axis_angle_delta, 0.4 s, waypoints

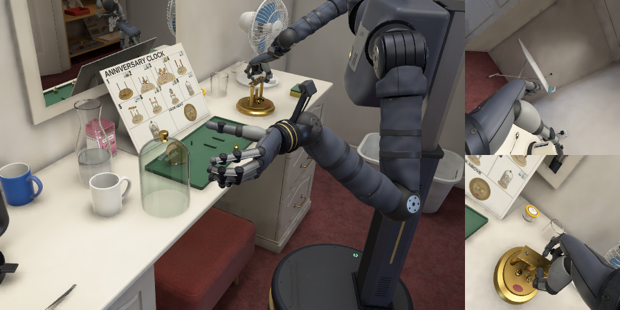R 395 -469 119, 0 -2 -100, 91 -43 1, 16, tips 17 25 107, 18 67 109, 6 45 63, -10 43 56, -22 42 51. L 447 561 390, 97 20 12, 19 -98 10, 96, tips 15 12 123, 21 -106 124, 4 -106 125, -13 -107 122, -28 -104 102. Camera 373 1229 762, 5 -86 -51, -99 -9 5

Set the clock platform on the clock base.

right position: 0.0 0.0 -0.7; gripper: 0.1; thumb: 0.0 1.1 -0.5; index: 0.2 -1.3 -0.6; middle: 0.0 0.0 0.0; ring: 0.0 0.0 0.0; little: 0.1 0.0 0.0
left position: 0.0 0.0 0.0
